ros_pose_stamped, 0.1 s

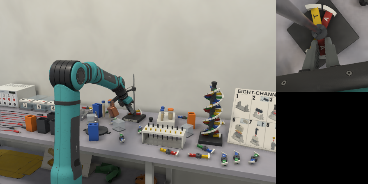R 735 171 59, 45 -13 -89, -28 -96 0, 13. Base. Camera -494 -777 590, 78 57 -25, 58 -81 -1
pose: {position: {x: 0.7355, y: 0.1715, z: 0.0589}, orientation: {x: 0.961, y: -0.137, z: 0.237, w: 0.032}}
gripper: {position: 0.0128}
base: {forward: 0.0000, left: 0.0000, turn_left: 0.000}

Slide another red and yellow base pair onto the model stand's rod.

pose: {position: {x: 0.7356, y: 0.1714, z: 0.0586}, orientation: {x: 0.961, y: -0.137, z: 0.237, w: 0.032}}
gripper: {position: 0.0000}
base: {forward: 0.0001, left: 0.0001, turn_left: 0.000}
